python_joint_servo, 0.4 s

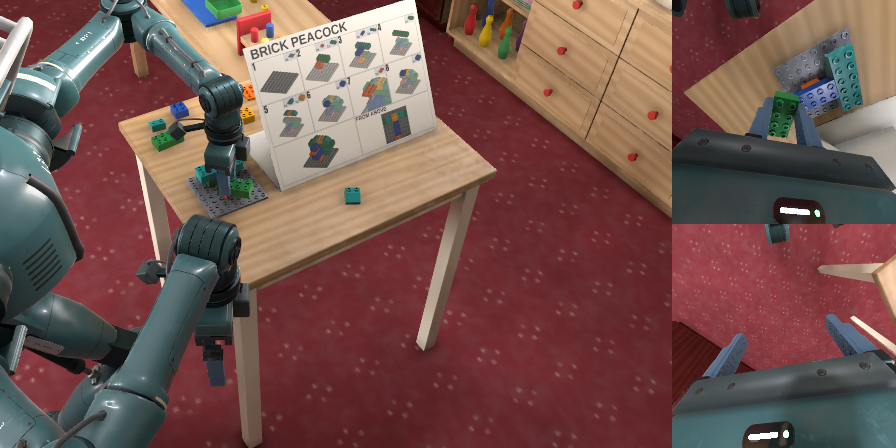R joints 109 46 -88 115 -71 99 -109, 382 -167 213, 0 0 -100, 0 100 0, 110. L joints 98 70 -99 124 92 -87 42, 368 282 86, 0 0 -100, 21 98 0, 31. Torso joints 238. Base. Camera 462 -736 1077, 8 67 -74, 100 -6 6
right.servo_j([1.908, 0.809, -1.534, 2.009, -1.237, 1.721, -1.910])
right.gripper.move(0.110)
left.servo_j([1.714, 1.214, -1.730, 2.164, 1.597, -1.525, 0.732])
left.gripper.move(0.031)
torso.move(0.238)
base.move(0.000, 0.000, 0.000)

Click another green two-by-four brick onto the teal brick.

right.servo_j([1.899, 0.811, -1.540, 2.016, -1.248, 1.712, -1.909])
left.servo_j([1.717, 1.392, -1.713, 2.111, 1.593, -1.569, 0.999])
left.gripper.move(0.000)
torso.move(0.243)
